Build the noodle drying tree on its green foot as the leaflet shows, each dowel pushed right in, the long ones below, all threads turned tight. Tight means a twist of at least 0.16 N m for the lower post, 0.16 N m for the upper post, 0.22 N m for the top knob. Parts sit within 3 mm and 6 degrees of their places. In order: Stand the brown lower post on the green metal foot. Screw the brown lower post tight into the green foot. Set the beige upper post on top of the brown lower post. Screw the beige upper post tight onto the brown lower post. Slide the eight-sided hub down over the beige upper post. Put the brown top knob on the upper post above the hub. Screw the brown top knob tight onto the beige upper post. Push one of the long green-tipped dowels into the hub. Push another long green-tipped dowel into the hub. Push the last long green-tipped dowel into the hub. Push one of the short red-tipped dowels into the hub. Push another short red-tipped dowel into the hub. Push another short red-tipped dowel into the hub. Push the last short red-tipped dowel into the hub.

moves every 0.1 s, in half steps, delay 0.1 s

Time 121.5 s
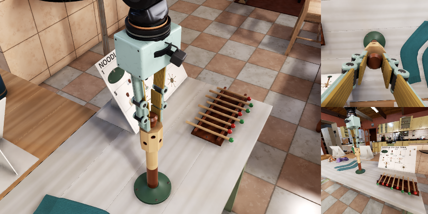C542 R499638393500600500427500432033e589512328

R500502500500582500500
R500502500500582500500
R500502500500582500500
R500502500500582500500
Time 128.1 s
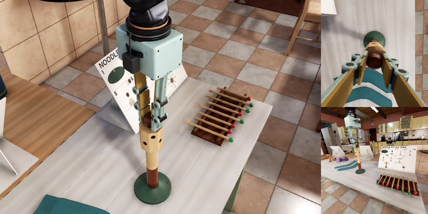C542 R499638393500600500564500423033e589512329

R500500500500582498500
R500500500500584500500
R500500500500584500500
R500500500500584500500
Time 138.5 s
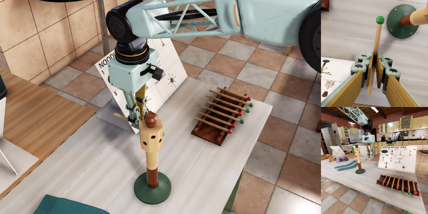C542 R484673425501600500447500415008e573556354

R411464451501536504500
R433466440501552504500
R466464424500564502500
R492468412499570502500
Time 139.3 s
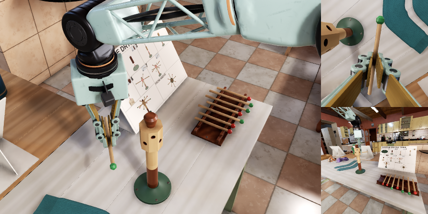C542 R470660393499600501401499484008e567543334

R531470394495572497500
R532474400495570497500
R528478416495562497500
R525484439495550497500
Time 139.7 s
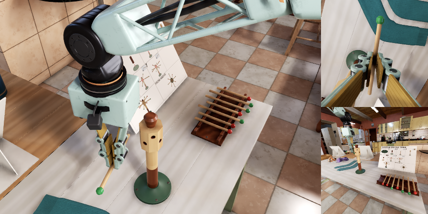C542 R477654371498600502407498536008e573523320

R519494465495532497500
R513500487495516497500
R506500501497506497500
R501502504
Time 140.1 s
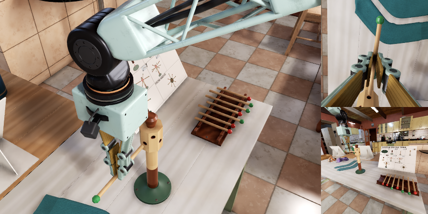C542 R481652364499600500416499554008e576517315

hold
hold
hold
R501500504
R502500508
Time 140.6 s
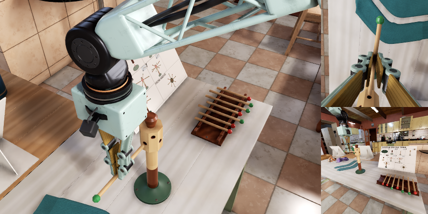C542 R481652364500600500416500554008e576517316

R504500509
R506502509
R506500509
R507500511
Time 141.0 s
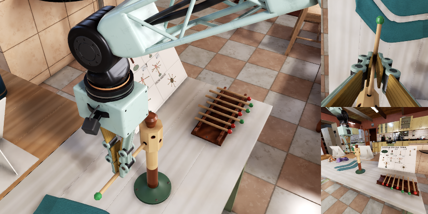C542 R482652366500600500416500554008e576517317

R507500511
R507500511
R506500509
R506500509
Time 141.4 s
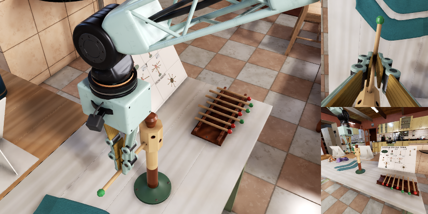C542 R483652368500600500416500554008e577517318

R506500509
R507500511
R507500511
R507500511
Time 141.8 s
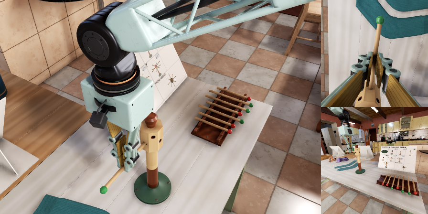C542 R484652371500600500416500554008e578517319

R506500507
hold
R500500500
hold
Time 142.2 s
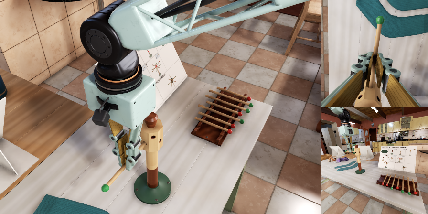C542 R485652371500600500416500554008e578517319

R500500500
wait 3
R500500502500502500518
hold
R502500500
R502500500
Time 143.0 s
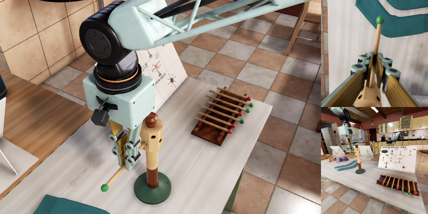C542 R485652371500600500416500555008e578517319

hold
hold
R502494501500498500500
R509486502500496500500
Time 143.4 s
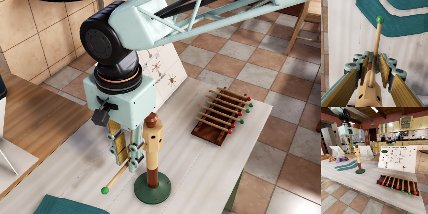C542 R485652371500600500416500555026e578517319

R526476506500488502500
R549470509499478502500
R578466517496468501500
R602470524496458501500
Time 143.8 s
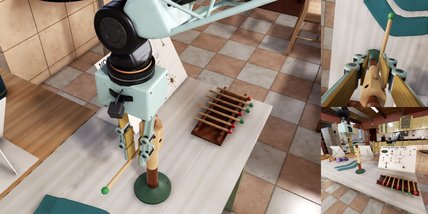C542 R492647373499600500410499544026e583512319

R621476525494450499497
R629478526494446499500
R623486533493444497500
R615494543493444496500
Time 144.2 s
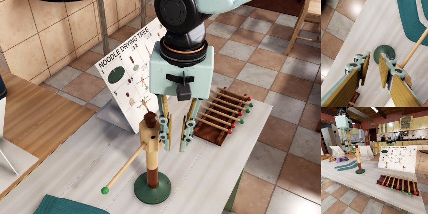C542 R520642379497600496400498504023e603496322

R595510558493444496500
R577530575494444493500
R558544593496446493500
R543558607496446493500
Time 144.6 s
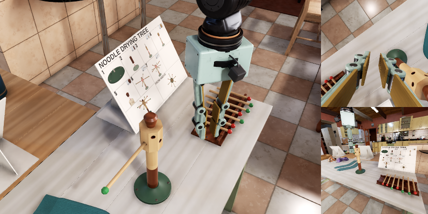C542 R536645391501600492405498468023e609496329

R536564613497446495500
R533566616497444495500
R535566615499446496500
R535566615501450496500
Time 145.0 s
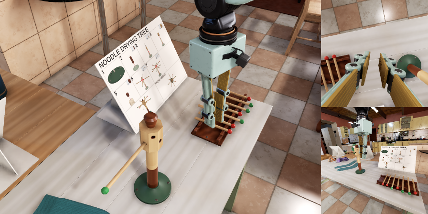C542 R544658415507599489426498433023e606511347

R534566613503460497500
R532566614503470497500
R534566613504480499500
R533566616
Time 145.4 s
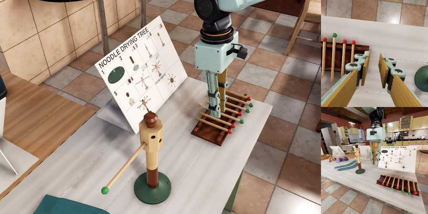C542 R552671438512599490446498416023e605528363

R534566613506498501500
R532566612
R531564600
R525560582
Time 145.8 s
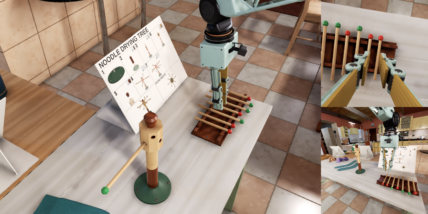C542 R559684461512599490449498414023e607548379

R517548558
R510536533
R506520515
R499508504
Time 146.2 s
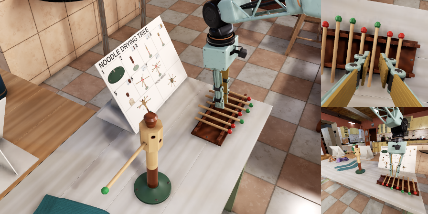C542 R563693471512599490448498414023e609562387

hold
hold
R500500500
R500504500
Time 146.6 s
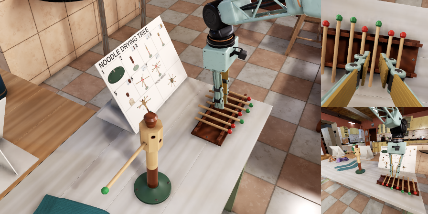C542 R563694472512599492448499414023e609561387

R500512500
R500524500
R500538500
R502544500
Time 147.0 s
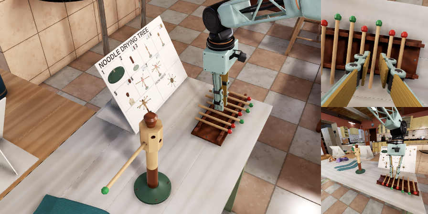C542 R563697472512599492448500414023e608562387

R503544497
R503532497
R502520500
R500510500
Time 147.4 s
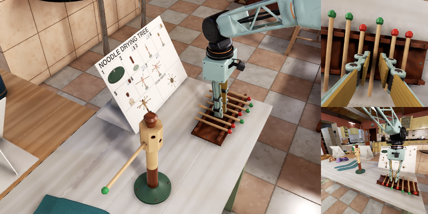C542 R563706471512599492448500414023e608567389

hold
hold
hold
R502500500500500500477
hold
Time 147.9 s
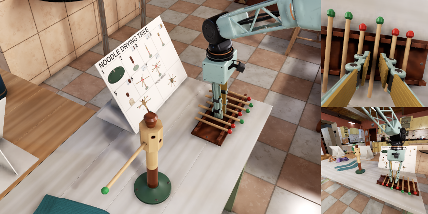C542 R563706471512599492448500414023e608567389

R500500500
hold
hold
hold
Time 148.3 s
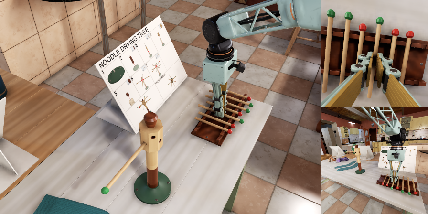C542 R563706471512599492448500414008e608567389

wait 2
R498490499500498500500
R491478496500492500500
R477462489498480500500
R461456480496466501500
